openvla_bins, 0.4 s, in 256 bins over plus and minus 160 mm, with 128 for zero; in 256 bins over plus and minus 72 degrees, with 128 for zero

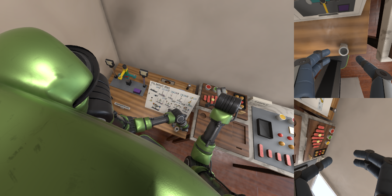R 445 -14 651, 40 -45 80, -31 -89 -34, 46, tips 0 -32 129, 12 31 131, -12 31 131. L 264 248 904, 0 43 90, 86 46 -22, 63, tips 0 41 145, 12 -40 146, -12 -40 147. Base. Camera 1029, 0 -43 -90

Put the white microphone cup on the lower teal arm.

128 126 128 126 128 125 93 128 128 128 128 128 128 128 128 128 129 129 128 128 129 128 128 128 128 128 128 128 128 128 128 128 128 128 128
